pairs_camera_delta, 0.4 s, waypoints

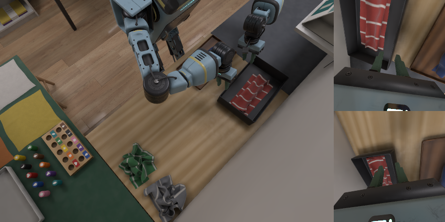R 275 -128 954, 24 51 83, -70 -49 51, 32. L 424 -270 1014, 22 51 83, -70 -51 50, 32. Base. Camera 1004, 0 -33 -94

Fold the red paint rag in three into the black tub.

R: position x=+131 y=+62 z=+31 rotation rx=+2.5 ry=+11.6 rz=-3.4 | L: position x=+92 y=+78 z=+15 rotation rx=+0.3 ry=+12.9 rz=-4.1 | base forward=+0 left=+0 turn_left=+0.0
